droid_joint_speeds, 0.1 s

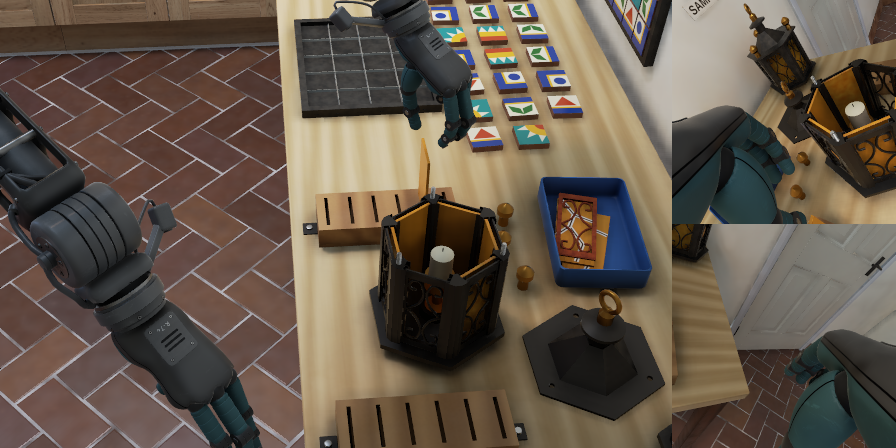R joints -45 15 0 119 13 -35 -4, 265 -260 1005, 1 0 -100, 99 17 1, 96, tips 15 -12 123, 21 106 124, 4 106 125, -13 107 122. L joints -66 35 -23 122 -62 -41 93, 86 233 1008, 2 0 -100, -99 -17 -2, 36, tips 15 -22 124, 24 -72 125, 7 -72 125, -10 -40 66. Torso joints 701. Base. Camera 733 -499 1752, -55 47 -69, 65 76 0

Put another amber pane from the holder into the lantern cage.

[0.03, -0.01, -0.02, -0.08, 0.00, 0.05, -0.01, 0.00, 0.000, 0.000, 0.000, 0.000, 0.000, 0.000, 0.000, 0.000, 0.000, 0.000, 0.000, 0.000, 0.04, -0.19, -0.08, -0.09, -0.04, -0.43, 0.47, 0.63, 0.000, 0.000, 0.000, 0.000, 0.000, 0.000, 0.000, 0.000, 0.000, 0.000, 0.000, 0.000, 0.023, 0.000, 0.000, 0.00]
